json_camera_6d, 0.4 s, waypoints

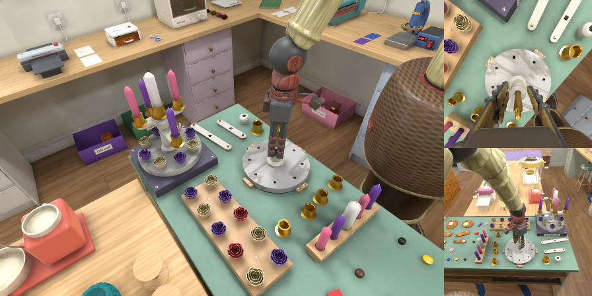R 164 -7 765, 6 71 70, 28 -69 67, 45. Camera 639, -7 -71 -70
{"arm": {"position": [0.164, -0.007, 0.765], "rotation": [-0.958, -0.152, 0.242, 0.279, -0.686, 0.672], "gripper": 0.045}}

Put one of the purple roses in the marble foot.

{"arm": {"position": [0.158, -0.075, 0.698], "rotation": [-0.958, -0.152, 0.243, 0.280, -0.685, 0.673], "gripper": 0.055}}
